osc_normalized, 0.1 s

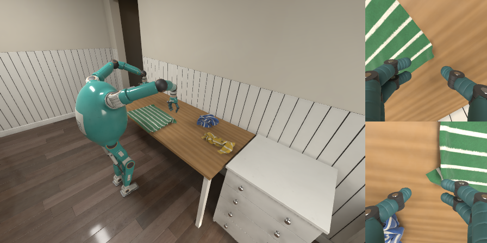R 517 -296 972, 7 0 -100, -10 100 -1, 44, tips 0 -31 146, 12 30 147, -12 30 147. L 567 225 983, 14 -1 -99, 71 70 9, 44, tips 0 31 146, 12 -30 147, -12 -30 147. Base. Camera -407 -1263 1666, 63 58 -52, 70 -72 5

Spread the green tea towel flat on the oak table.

[0.039, 0.009, -0.059, 0.008, 0.021, -0.079, 0.36, 0.000, 0.011, -0.003, 0.000, -0.008, -0.003, 0.000, -0.011, -0.003, 0.050, -0.005, -0.069, 0.002, 0.017, 0.007, 0.30, 0.000, 0.000, 0.000, 0.000, 0.000, 0.000, 0.000, 0.000, 0.000, 0.000, 0.000, 0.000]
